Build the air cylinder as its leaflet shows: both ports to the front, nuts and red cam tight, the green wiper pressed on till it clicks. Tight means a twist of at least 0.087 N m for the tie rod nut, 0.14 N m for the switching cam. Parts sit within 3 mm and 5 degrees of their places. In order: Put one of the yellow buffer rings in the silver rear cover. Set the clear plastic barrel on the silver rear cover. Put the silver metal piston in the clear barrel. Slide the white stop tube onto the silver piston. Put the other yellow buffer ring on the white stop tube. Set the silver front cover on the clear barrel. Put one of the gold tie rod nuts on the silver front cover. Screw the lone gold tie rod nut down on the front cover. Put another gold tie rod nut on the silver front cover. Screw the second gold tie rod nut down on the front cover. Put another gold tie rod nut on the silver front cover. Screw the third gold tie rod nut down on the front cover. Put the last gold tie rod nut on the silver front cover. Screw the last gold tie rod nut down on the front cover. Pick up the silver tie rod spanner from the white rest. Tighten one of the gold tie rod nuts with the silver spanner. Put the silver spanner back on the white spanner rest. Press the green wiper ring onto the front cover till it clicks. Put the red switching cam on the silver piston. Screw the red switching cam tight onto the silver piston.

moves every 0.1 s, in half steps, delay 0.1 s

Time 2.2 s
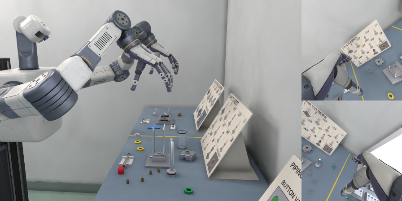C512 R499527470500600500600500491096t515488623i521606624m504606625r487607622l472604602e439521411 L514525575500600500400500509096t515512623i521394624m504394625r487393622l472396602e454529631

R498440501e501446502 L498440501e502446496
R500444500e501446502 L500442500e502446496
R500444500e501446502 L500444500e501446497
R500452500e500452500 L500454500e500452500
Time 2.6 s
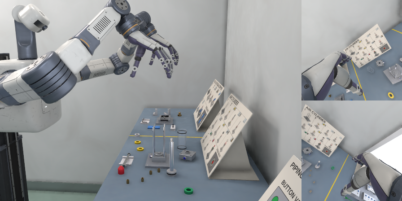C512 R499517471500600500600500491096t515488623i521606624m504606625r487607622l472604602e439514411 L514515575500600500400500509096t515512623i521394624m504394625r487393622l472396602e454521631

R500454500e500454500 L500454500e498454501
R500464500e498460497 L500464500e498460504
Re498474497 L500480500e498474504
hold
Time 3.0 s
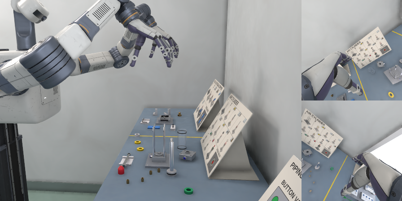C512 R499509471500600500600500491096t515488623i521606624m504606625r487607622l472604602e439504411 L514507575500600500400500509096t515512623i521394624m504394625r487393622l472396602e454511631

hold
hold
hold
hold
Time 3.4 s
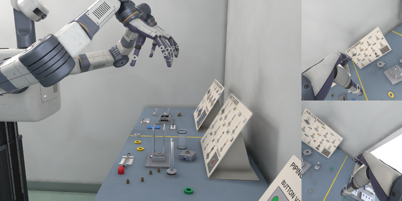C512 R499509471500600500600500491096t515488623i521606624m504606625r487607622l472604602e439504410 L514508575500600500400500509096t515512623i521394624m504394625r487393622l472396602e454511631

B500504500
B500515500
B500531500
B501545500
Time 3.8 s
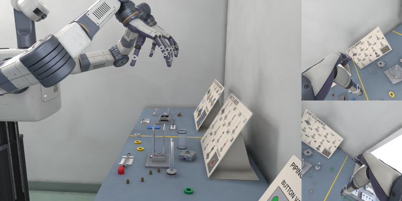C512 R499510474500600501600500491096t515488623i521606624m504606625r487607622l472604602e439504416 L514507578500600501400500509096t515512623i521394624m504394625r487393622l472396602e455511637

B501550501
B500545501
B500532500
B501514500
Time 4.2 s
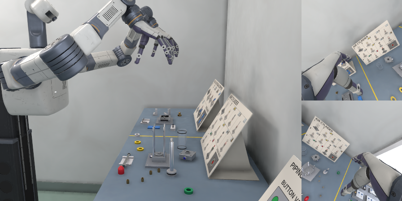C512 R501509497500600499600500491096t515488623i521606624m504606625r487607622l472604602e441504435 L516508601500600499400500509096t515512623i521394624m504394625r487393622l472396602e456511655

hold
hold
hold
hold
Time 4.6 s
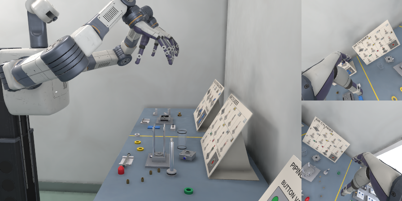C512 R501509494500600500600500491096t515488623i521606624m504606625r487607622l472604602e441504435 L516507598500600500400500509096t515512623i521394624m504394625r487393622l472396602e456511656

hold
hold
hold
hold
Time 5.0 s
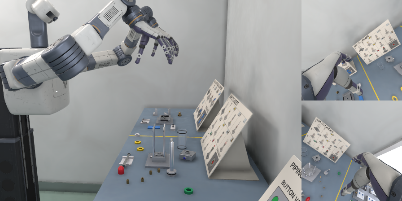C512 R501509496500600500600500491096t515488623i521606624m504606625r487607622l472604602e442504435 L516508600500600500400500509096t515512623i521394624m504394625r487393622l472396602e456511656

hold
hold
hold
hold
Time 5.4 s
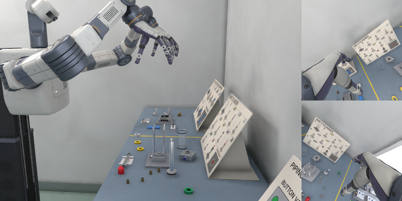C512 R501509495500600500600500491096t515488623i521606624m504606625r487607622l472604602e442504435 L516508600500600500400500509096t515512623i521394624m504394625r487393622l472396602e456511656

R500502500503500501500
R498504504507500503500
R495508511512498504500
R492510517516498506500e496508493
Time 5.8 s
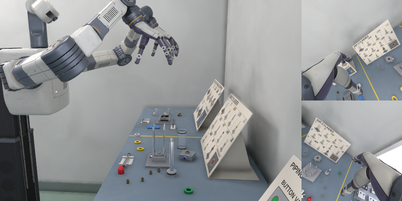C512 R501510496499600504600502491096t515488623i521606624m504606625r487607622l472604602e442505435 L516507599500600500400500509096t515512623i521394624m504394625r487393622l472396602e456511656

R490512521522498507500e494508492
R486514526527500511500e493512490
R482514531533500514500e492514488
R478512536540500517500e491520487
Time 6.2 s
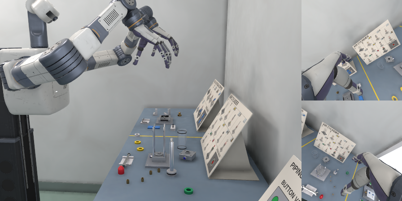C512 R499512501493598517599508493096t515488623i521606624m504606625r487607622l472604602e441506433 L516507599500600500400500509096t515512623i521394624m504394625r487393622l472396602e456511656

R475508538544500519500e490524485
R470506542549502523500e489528483
R466498542552504528500e485526481
R463490542558504533500e481526479
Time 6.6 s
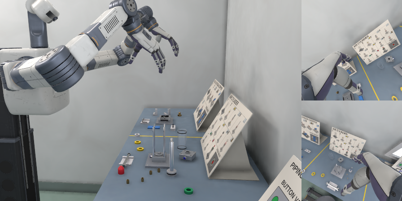C512 R492513511479585549597525497096t515488623i521606624m504606625r487607622l472604602e438511430 L516507599500600500400500509096t515512623i521394624m504394625r487393622l472396602e456511656

R460480541562506536500e477528477
R459468539566508542500e478530478
R458456535568512548500e475530476
R462444525570512555500e476536478
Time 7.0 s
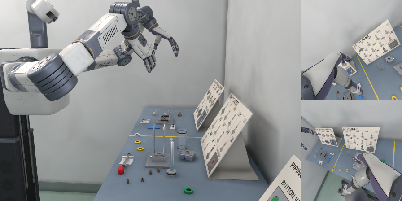C512 R485508519466555576589546507096t515488623i521606624m504606625r487607622l472604602e435515427 L516507599500600500400500509096t515512623i521394624m504394625r487393622l472396602e456511656

R466434513573514560500e472534476
R471424503576514567500e466534474
R479416490577514573500e465532476
R490410473576512579500e467532479
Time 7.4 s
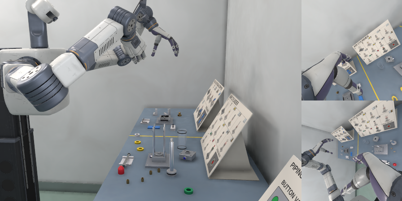C512 R478493522463499593566570527096t515488623i521606624m504606625r487607622l472604602e430521422 L516507599500600500400500509096t515512623i521394624m504394625r487393622l472396602e456511656

R501408458578512585500e460532476
R515410442577510588500e458528477
R528416426579508594500e457528478
R540428411580504598500e454524478
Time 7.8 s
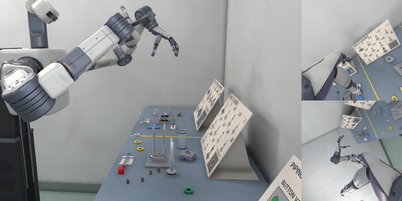C512 R481470511494433574522572566096t515488623i521606624m504606625r487607622l472604602e421528417 L516507599500600500400500509096t515512623i521394624m504394625r487393622l472396602e456511656

R549444400579500601500e452522479
R558462392580498603500e451518480
R565480388582494606500
R565504388581492604500
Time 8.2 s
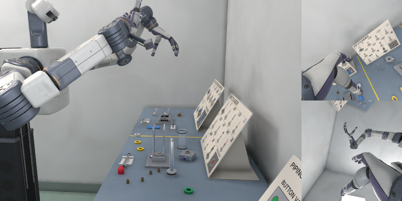C512 R493462490548419533484529594096t515488623i521606624m504606625r487607622l472604602e411531413 L516507599500600500400500509096t515512623i521394624m504394625r487393622l472396602e456511656

R564524390581490604500
R560546395583488603500
R554564404586486604500
R546580417585486602500
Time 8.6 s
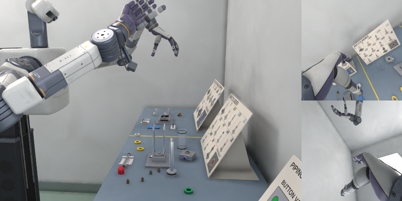C512 R507470468591459504479462590096t515488623i521606624m504606625r487607622l472604602e402533410 L516507599500600500400500509096t515512623i521394624m504394625r487393622l472396602e456511656

R533590430582486599500
R520598443582486599500
R508606458584488598500e456490491
R496608472580490596500e462492494
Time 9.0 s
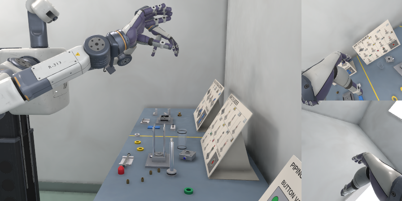C512 R512491457597521508514417555096t515488623i521606624m504606625r487607622l472604602e392530408 L516507599500600500400500509096t515512623i521394624m504394625r487393622l472396602e456511656

R488608486562496591500e473498496
R489594491538504578500e489496498
R488580493513510566500e508502502
R487572492500512555500e514506503
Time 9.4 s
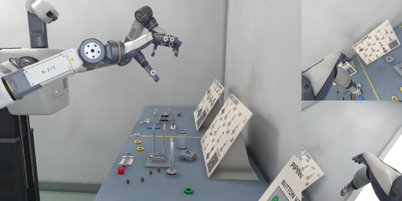C512 R509511455574564520558424529096t515488623i521606624m504606625r487607622l472604602e390530407 L516507599500600500400500509096t515512623i521394624m504394625r487393622l472396602e456511656

R482566491495512551500e517506503
R477562487496512548500e514506503
R471554486495512547500e517506503
R468550485495512544500e514504503
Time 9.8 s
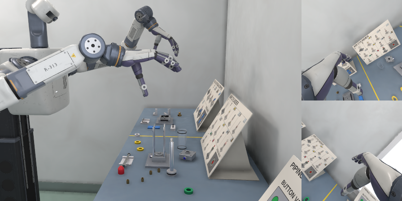C512 R504524453551585513581447525096t515488623i521606624m504606625r487607622l472604602e392531408 L516507599500600500400500509096t515512623i521394624m504394625r487393622l472396602e456511656

R467544486495512539500e514504503
R464540485495512537500e508504502
R464534485494512535500e511506502
R464530485495512532500e515504504
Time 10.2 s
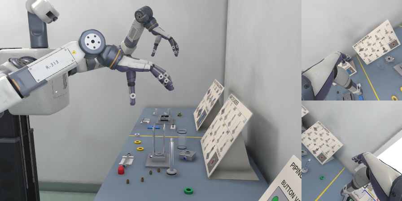C512 R496533450529595507593470519096t515488623i521606624m504606625r487607622l472604602e394532408 L516507599500600500400500509096t515512623i521394624m504394625r487393622l472396602e456511656

R465526487495510529500e515504504
R466524489494510528500
R469518489495508525500
R475514491496508519500
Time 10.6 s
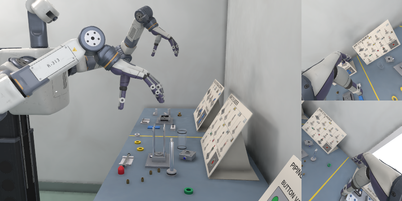C512 R489537447512599503598488513096t515488623i521606624m504606625r487607622l472604602e396532408 L516508599500600500400500509096t515512623i521394624m504394625r487393622l472396602e456511656

R477512491497506517500e506504501
R480508492497506514500e506506501
R484506494498504511500e509506503
R489504495498504508500
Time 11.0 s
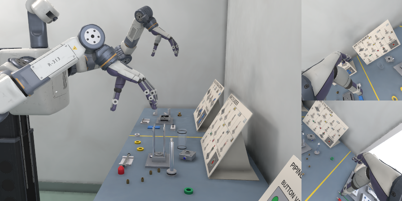C512 R485539445502600501600497509096t515488623i521606624m504606625r487607622l472604602e396533409 L516507599500600500400500509096t515512623i521394624m504394625r487393622l472396602e456511656

R493504497499502506500
hold
hold
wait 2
Li498500500m500512501r500507501l500501500
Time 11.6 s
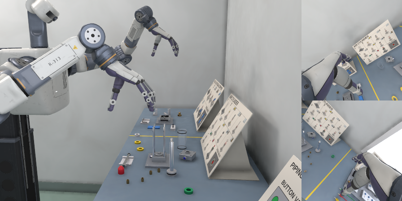C512 R484540445500600500600500508096t515488623i521606624m504606625r487607622l472604602e397533409 L516507599500600500400500509096t515512623i521394624m504394625r487393622l472396602e456511656

Li496500500m500543488r500533498l502518507
Li495500500m501558464r502561474l505549500
Lm502541455r502553453l507561474
Li498500500m502517467r504527453l505541452
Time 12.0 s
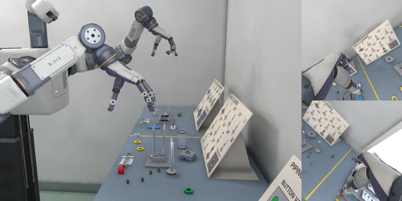C512 R484540445500600500600500508096t515488623i521606624m504606625r487607622l472604602e397533409 L516507599500600500400500509073t515512623i516396624m505453591r489455595l476448600e456511656

Lm501504487l503514463
Lm500502493r500501492l500500483
Lr500500498
L499506498500498500500t500490501i500510501m500500497r500499496l500499497
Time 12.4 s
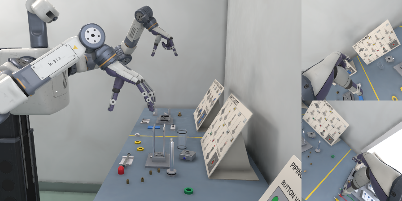C512 R484540445500600500600500508096t515488623i521606624m504606625r487607622l472604602e397533409 L516507599500600500400500509072t515512623i515394624m506457575r490460569l478462562e456511656

L495516496500496500500t500488502i500511502
L489536491500490500500t500487500i500513499r500500498
L482562483500482500500t500490496i500513491e486512519
L475588476500474500500t500489489i500513485e486518519
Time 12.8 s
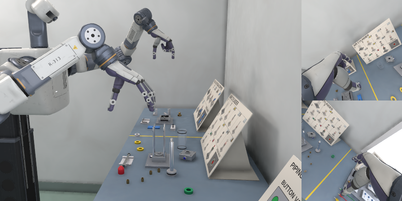C512 R484540445500600500600500508096t515488623i521606624m504606625r487607622l472604602e397533409 L514514598500600500400500503046t515496624i515413623m506457574r490460566l478461560e456513657

L467604472500470500500t501488483i501510485e492528513
L465614468500468500500t501490486i500503492e501540502
L465616468500466500500i500503497e503534498
L465618468499466503500t499496500i500504499m500500499r500500499l501500499e506522494
